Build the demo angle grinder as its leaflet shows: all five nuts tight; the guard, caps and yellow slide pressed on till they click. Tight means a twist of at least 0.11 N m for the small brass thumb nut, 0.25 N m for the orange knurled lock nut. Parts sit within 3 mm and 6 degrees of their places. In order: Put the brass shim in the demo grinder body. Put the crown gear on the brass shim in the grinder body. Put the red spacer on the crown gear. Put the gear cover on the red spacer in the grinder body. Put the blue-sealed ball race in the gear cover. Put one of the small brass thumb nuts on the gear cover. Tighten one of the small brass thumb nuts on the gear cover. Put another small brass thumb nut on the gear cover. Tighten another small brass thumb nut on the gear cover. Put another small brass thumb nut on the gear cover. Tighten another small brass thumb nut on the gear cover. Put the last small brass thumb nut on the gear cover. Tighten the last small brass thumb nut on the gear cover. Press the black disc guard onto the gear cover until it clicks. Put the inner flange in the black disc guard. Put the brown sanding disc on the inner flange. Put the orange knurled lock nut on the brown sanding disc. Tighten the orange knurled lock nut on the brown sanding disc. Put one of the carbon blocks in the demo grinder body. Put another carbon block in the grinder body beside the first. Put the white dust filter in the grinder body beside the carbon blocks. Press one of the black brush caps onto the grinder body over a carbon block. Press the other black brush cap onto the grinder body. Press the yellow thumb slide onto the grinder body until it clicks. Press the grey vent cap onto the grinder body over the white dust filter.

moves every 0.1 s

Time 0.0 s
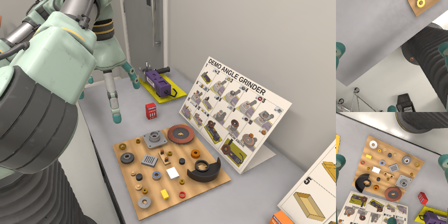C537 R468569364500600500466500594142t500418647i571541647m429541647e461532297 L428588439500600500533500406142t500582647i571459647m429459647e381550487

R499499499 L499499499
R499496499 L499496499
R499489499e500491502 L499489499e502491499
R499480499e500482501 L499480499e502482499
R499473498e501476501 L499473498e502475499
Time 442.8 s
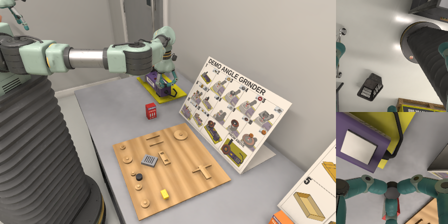C537 R498633487499600498548499412017t500484632i515508632m485507632e477568417 L308577537500600500595500468142t500582647i571459647m429459647e241538529

R488497559500500500500
R488498557
R489500551
R491501544
R493504532500499499500
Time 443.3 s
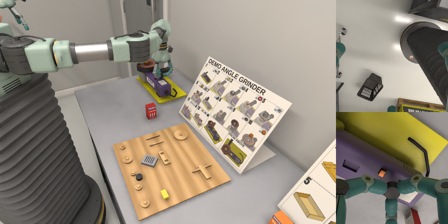C537 R493633512499600498548499412017t500483632i515508632m486507631e474569443 L308577537500600500595500468142t500582647i571459647m429459647e241538529

R495505521
R497503510
hold
hold
R499499499
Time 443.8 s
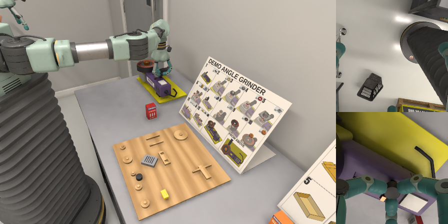C537 R492635516499600498548498413017t500483632i515508632m486507631e472570449 L308577537500600500595500468142t500582647i571459647m429459647e241538529

hold
hold
R498500499
R498502498501500500500
R498503498
R499503498
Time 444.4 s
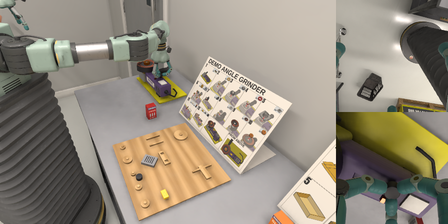C537 R492636516499600498548499413017t500483632i515508632m486507631e472571449 L308577537500600500595500468142t500582647i571459647m429459647e241538529

R499503499
R499503499
R499502499i486490489m514493491
R499501499
hold
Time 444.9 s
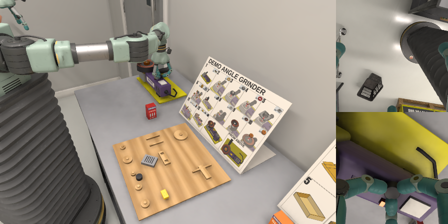C537 R492637516499600499548499412017t500483632i515508632m486507632e472572449 L308577537500600500595500468142t500582647i571459647m429459647e241538529

hold
hold
R499502499499500501500
R499504499
R499505499499500501500
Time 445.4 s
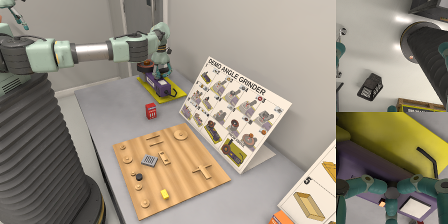C537 R492638516499600498548499412017t500483632i515508632m486507632e472572449 L308577537500600500595500468142t500582647i571459647m429459647e241538529

R499506499
hold
hold
R499503499
R499501499
R499499499
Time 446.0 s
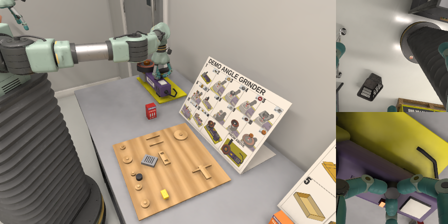C537 R492638515498600498548499412017t500484632i515508632m486507632e471572450 L308577537500600500595500468142t500582647i571459647m429459647e242538529

R499498499
R499497499
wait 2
Rt500505497i493494495m508496495
Rt500500499i499500500m501500500
Rt500498500i501501500m499501500
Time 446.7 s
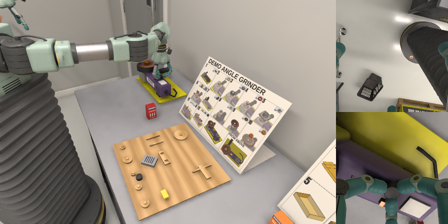C537 R492637515498600498548499412017t500483632i515508632m485507632e472572449 L308577537500600500595500468142t500582647i571459647m429459647e241538529

Rt500497500i502502500m498501500
Rt500496500i503502500m497502500
Ri504502500
Ri502501500m498502499
Rt500499500i502501500m498502499
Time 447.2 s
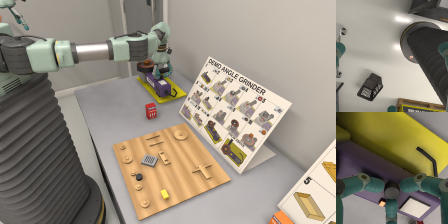C537 R492637516498600498548499412027t500478632i519511632m482510632e472571450 L308577537500600500595500468142t500582647i571459647m429459647e241538529

Rt500499500m498501500
hold
R498493496500501500500
R497482490m500501500
R496476476500502500500t500499501
R495478458500504500500
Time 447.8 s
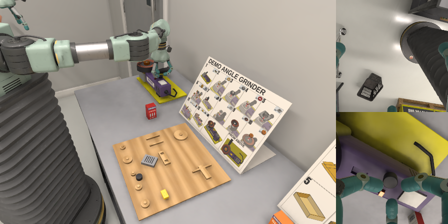C537 R492633512498600498547499412029t500477632i520511632m480511632e473569445 L308577537500600500595500468142t500582647i571459647m429459647e241538529

R493486444500505500500
R492490438500505500500
R492494438500505500500
R492495439500505500500
R492497439500505500500
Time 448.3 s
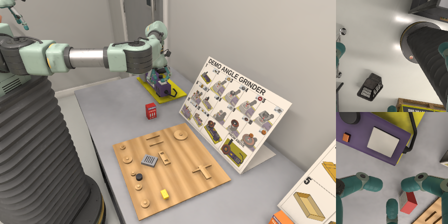C537 R489629485499600498540499408030t500477633i520511632m480512632e477567416 L308576537500600500595500468142t500582647i571459647m429459647e241538529

R492498439500505500500
R492499438500505500500
R492499438500505501500
R492500438500505501500
R492501438500505500500
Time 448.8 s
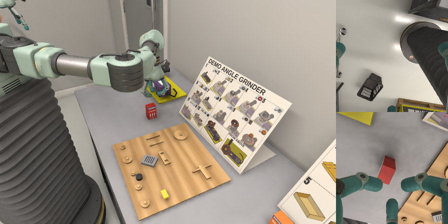C537 R486629456499600499532500405030t500477633i520511632m480512632e472566387 L308577537500600500595500468142t500582647i571459647m429459647e241538529

R492501439500505500500e477498448
R491502439500505500500e472499448
R491503439500505500500e469500450
R492505438500504500500
R492505439500505500500
